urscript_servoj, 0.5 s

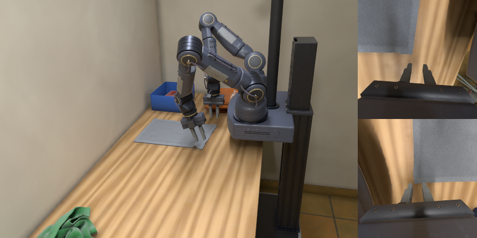R joints -3 51 20 137 -88 35 19, 267 -91 70, -2 0 -100, 100 -4 -2, 24. L joints 21 46 22 124 -52 48 -44, 291 197 77, -33 1 -95, -94 3 33, 29. Torso joints 576. Base. Camera 15 1540 809, 25 -88 -41, -97 -25 -5
servoj([-0.0505, 0.8963, 0.3546, 2.3838, -1.5371, 0.6035, 0.3325]) # right
rq_move(200) # right
servoj([0.3669, 0.7973, 0.3815, 2.1571, -0.9137, 0.8354, -0.7597]) # left
rq_move(189) # left
set_torso([0.576])
set_base([0.000, 0.000, 0.0000])

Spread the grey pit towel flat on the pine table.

servoj([-0.0471, 0.8804, 0.3650, 2.3816, -1.5018, 0.6074, 0.3010]) # right
servoj([0.3646, 0.7762, 0.3871, 2.1683, -0.9160, 0.8270, -0.7541]) # left
